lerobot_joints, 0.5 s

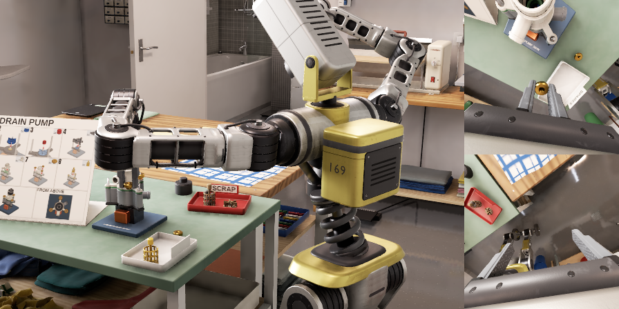R joints 145 62 -112 95 -63 115 -146, 370 -349 359, 0 0 -100, 0 -100 0, 110. L joints 97 65 -88 107 -85 97 -9, 417 307 164, 0 0 -100, -78 -63 0, 23. Torso joints 445. Base. Camera -959 1225 704, 71 -65 -27, -68 -74 0
{"right_j1.pos": 144.8, "right_j2.pos": 62.5, "right_j3.pos": -112.3, "right_j4.pos": 95.0, "right_j5.pos": -62.8, "right_j6.pos": 114.7, "right_j7.pos": -146.3, "right_grip.pos": 100, "left_j1.pos": 96.8, "left_j2.pos": 65.2, "left_j3.pos": -87.9, "left_j4.pos": 107.0, "left_j5.pos": -84.8, "left_j6.pos": 97.0, "left_j7.pos": -9.0, "left_grip.pos": 21, "t1.pos": 444.6, "forward.pos": 0.0, "left.pos": 0.0, "turn_left.pos": 0.0}

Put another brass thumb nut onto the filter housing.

{"right_j1.pos": 144.8, "right_j2.pos": 62.5, "right_j3.pos": -112.3, "right_j4.pos": 95.0, "right_j5.pos": -62.8, "right_j6.pos": 114.6, "right_j7.pos": -146.3, "right_grip.pos": 100, "left_j1.pos": 102.9, "left_j2.pos": 51.4, "left_j3.pos": -88.2, "left_j4.pos": 95.8, "left_j5.pos": -80.7, "left_j6.pos": 100.7, "left_j7.pos": 47.0, "left_grip.pos": 0, "t1.pos": 444.8, "forward.pos": 0.0, "left.pos": -0.1, "turn_left.pos": 0.0}
